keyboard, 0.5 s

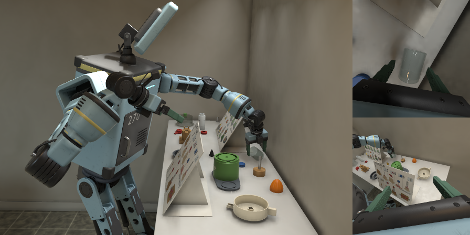R -22 290 1089, 67 56 49, 59 0 -81, 110. L 441 670 1750, 11 97 20, 96 -15 24, 82. Base. Camera 714, 0 26 96, 100 -1 0

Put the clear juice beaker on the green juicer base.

L> d1 f11 w5
